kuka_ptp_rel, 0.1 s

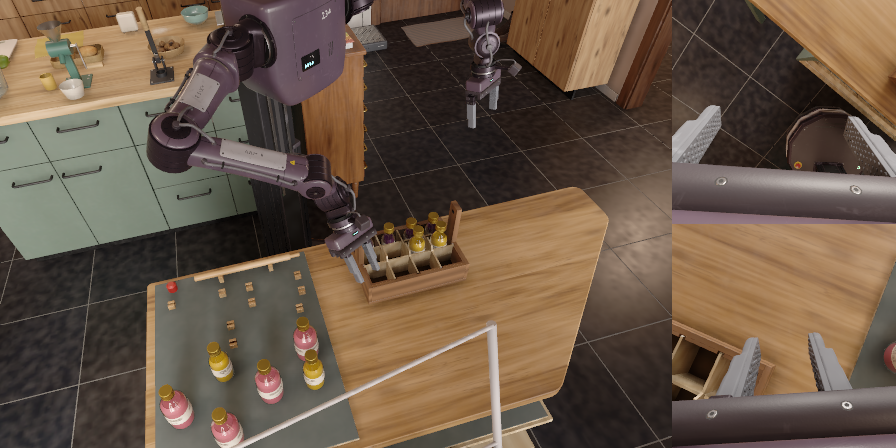R joints 79 67 -107 113 -42 -37 -50, 511 -289 181, 52 -7 -85, -13 -99 0, 42. L joints 116 65 -123 112 -70 0 -47, 474 313 282, 17 -1 -99, -3 -100 0, 110. Torso joints 890. Base. Camera 947 -859 1070, -48 52 -71, 77 64 -5

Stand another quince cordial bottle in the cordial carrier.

R: PTP_REL {A1 -0.31, A2 2.56, A3 0.36, A4 -0.37, A5 -0.18, A6 0.43, A7 0.48}
